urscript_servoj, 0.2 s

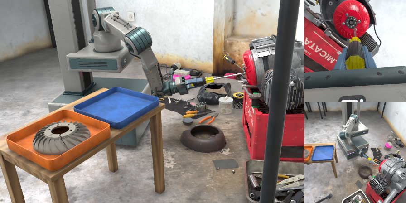R joints 48 92 24 114 -56 -95 -86, 568 -70 352, 97 12 19, -7 -63 77, 31. Torso joints 108. Base. Camera 746 -1589 952, -25 87 -42, 97 25 -6
servoj([0.8436, 1.5980, 0.4201, 1.9815, -0.9697, -1.6631, -1.5004])
rq_move(184)
set_torso([0.108])
set_base([0.000, 0.000, 0.0000])

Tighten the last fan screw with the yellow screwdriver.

servoj([0.8430, 1.5838, 0.4180, 1.9788, -0.9709, -1.6446, -1.4861])
rq_move(206)
set_base([0.000, 0.000, 0.0003])
